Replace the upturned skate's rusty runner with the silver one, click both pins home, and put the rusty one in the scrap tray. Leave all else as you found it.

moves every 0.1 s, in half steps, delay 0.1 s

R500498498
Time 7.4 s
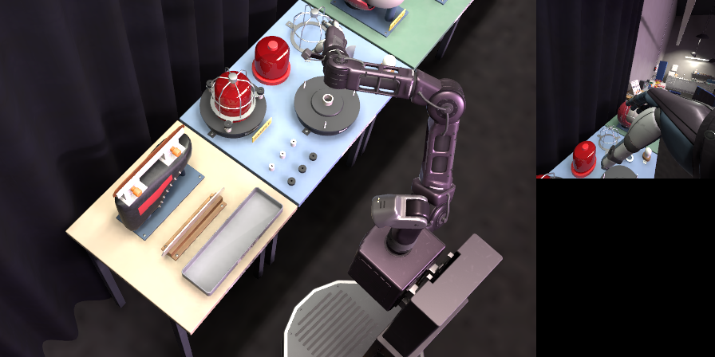C563 R549851530461577551544466583080t513490603i518589604m503590605r489590602l476588586e622832471

R500494498
R500480496e500482500
R498464496e500464500
R498454496e500452500
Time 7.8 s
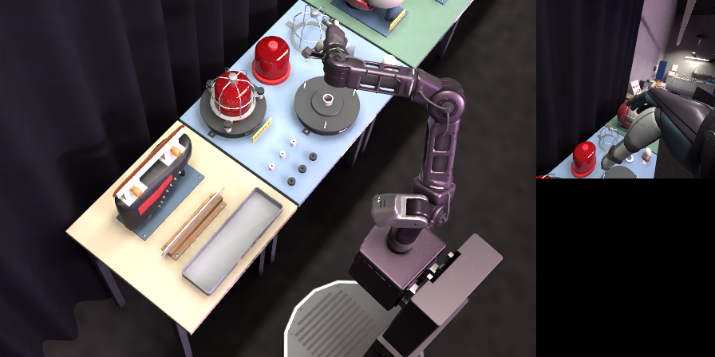C563 R549848530461577551544467583080t513490603i518589604m503590605r489590602l476588586e622831471

R500460496e500458502
R500476498e502474502
R500490498
hold
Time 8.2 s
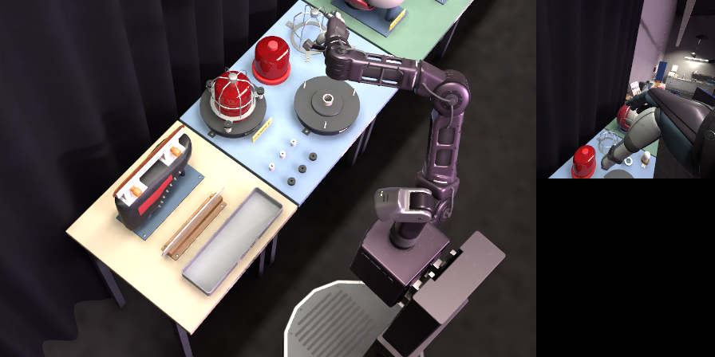C563 R549842530461577551544467583080t513490603i518589604m503590605r489590602l476588586e622823472

hold
hold
hold
B500504500
B501513500
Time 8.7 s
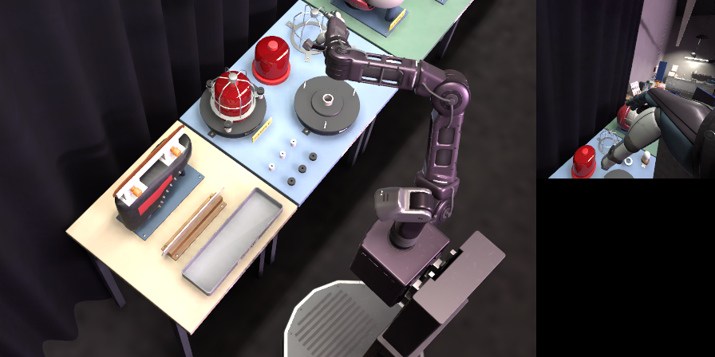C563 R549842530461577551544467583080t513490603i518589604m503590605r489590602l476588586e622823471

B501526500
B502538500
B503549500
B503558499
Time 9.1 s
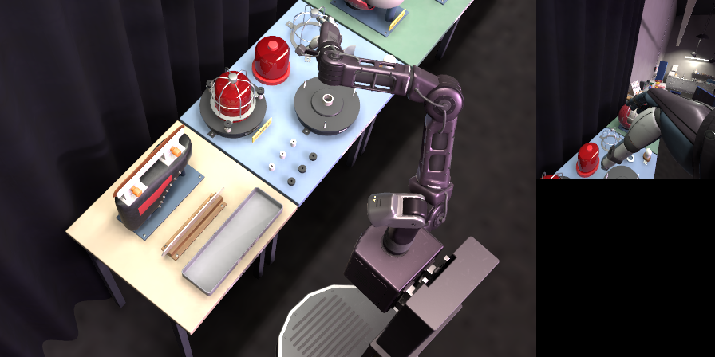C563 R543842524461577551544467583080t513490603i518589604m503590605r489590602l476588586e614822465

B503563499
B504566499
B504566500
B503562500
